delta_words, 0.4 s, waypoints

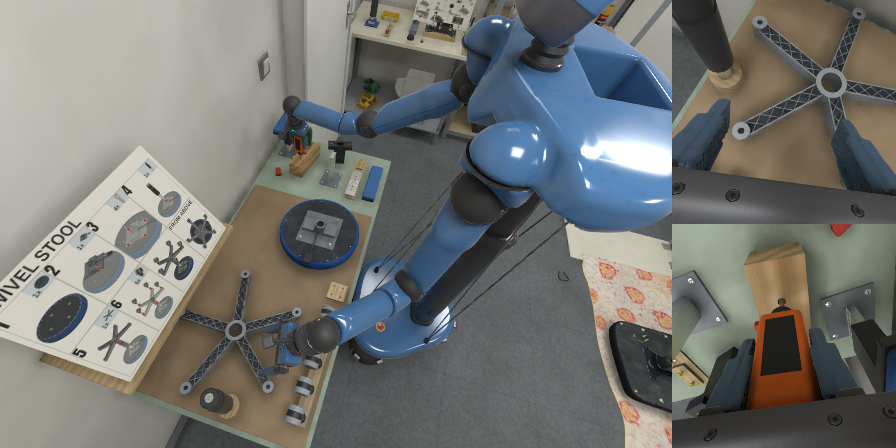R -99 959 1108, 9 98 19, -90 0 44, 46. L -122 892 196, -64 77 0, 1 0 100, 94. Base. Camera 1129, 6 82 57, 100 -7 0

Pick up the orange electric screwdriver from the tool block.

R right 1 up 27 tipaway 0 close 10 L right 1 up 23 tipaway 0 B500500500
